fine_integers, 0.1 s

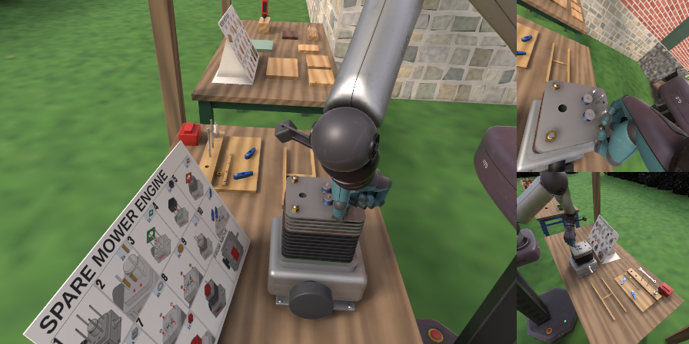R 375 1 217, 1 0 -100, -58 -81 0, 1, tips 17 35 107, 18 58 109, 6 44 74, -10 40 66, -21 38 60. Base. Camera 512 459 628, 3 -81 -59, -100 -6 3
37483,134,21687,29919,-9558,98,135,1691,3463,10684,1832,5836,10891,598,4360,7403,-1014,4006,6592,-2141,3850,5968,0,0,0

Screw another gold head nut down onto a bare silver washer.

37628,94,21662,26972,-16048,71,0,1753,3551,10639,1890,5487,10692,583,4356,7408,-1027,4019,6517,-2100,3851,5969,0,-24,1
